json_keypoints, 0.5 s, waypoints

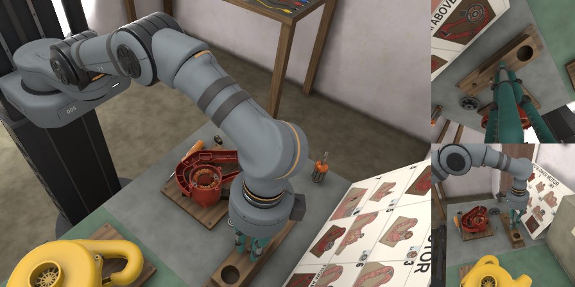R 701 2 58, 0 0 -100, 8 -100 0, 20. Camera 825 -267 670, -43 53 -73, 77 64 2
{"arm": {"points": [701.5, 2.4, 178.0, 699.3, 22.4, 58.0, 702.4, -17.6, 58.0]}}

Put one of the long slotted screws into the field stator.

{"arm": {"points": [701.3, 2.4, 178.2, 700.1, 12.7, 58.2, 701.7, -8.1, 58.2]}}
